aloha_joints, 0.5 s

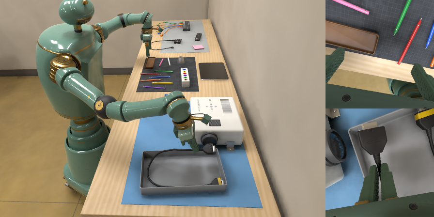R joints 81 41 -27 44 82 -108 23, 668 -523 86, 34 1 -94, -3 -100 -2, 6. L joints 101 74 -75 125 143 -127 97, 406 330 133, 0 0 -100, 0 -100 0, 110. Torso joints 248. Camera 616 -1195 733, -8 82 -57, 100 6 -5
[1.755, 1.286, -1.308, 2.175, 2.493, -2.217, 1.691, 1.00, 1.418, 0.718, -0.479, 0.767, 1.432, -1.892, 0.403, 0.05, 0.248]

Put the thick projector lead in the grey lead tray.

[1.755, 1.286, -1.308, 2.174, 2.493, -2.217, 1.690, 1.00, 1.446, 0.699, -0.485, 0.704, 1.400, -1.852, 0.362, 0.00, 0.248]
